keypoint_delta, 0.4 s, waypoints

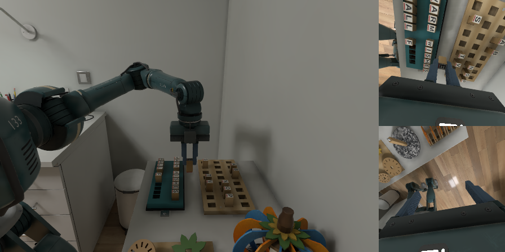R -208 143 -50, 0 100 0, -22 0 -97, 110. L 5 337 575, 1 100 -1, 100 -1 3, 19. Base. Camera 432, 0 36 93, 100 -1 0

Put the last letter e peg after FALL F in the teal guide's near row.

R500500500500499500500499500 L414512492489500499506499500
